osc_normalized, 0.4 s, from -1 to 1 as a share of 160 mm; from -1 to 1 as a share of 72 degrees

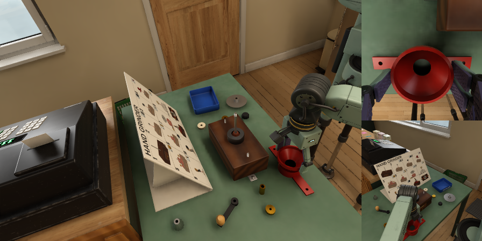R 514 18 65, 0 0 -100, -19 -98 0, 84. Base. Camera 915 273 672, -23 -69 -69, -87 46 -17

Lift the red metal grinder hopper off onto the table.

[0.002, -0.001, -0.011, 0.000, 0.000, 0.000, -0.64, 0.000, 0.000, 0.000]
